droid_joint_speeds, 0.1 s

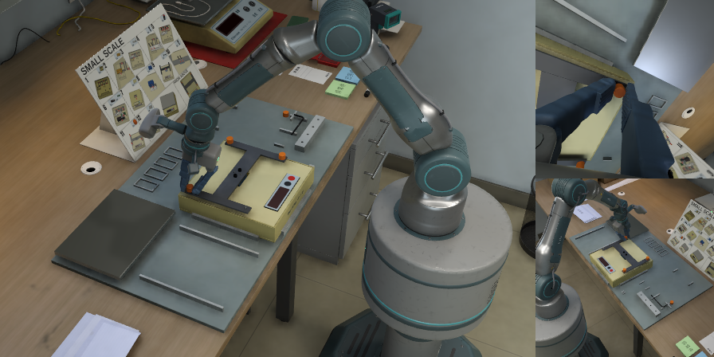R joints -20 32 102 -4 33 102, 602 202 96, 23 4 -97, 95 19 23, 16. Torso joints 68. Base. Camera -149 1273 1259, 33 -67 -66, -89 -45 1

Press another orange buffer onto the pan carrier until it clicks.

[0.00, 0.00, 0.00, 0.00, 0.00, 0.00, 0.65, 0.000, 0.000, 0.000, 0.00]
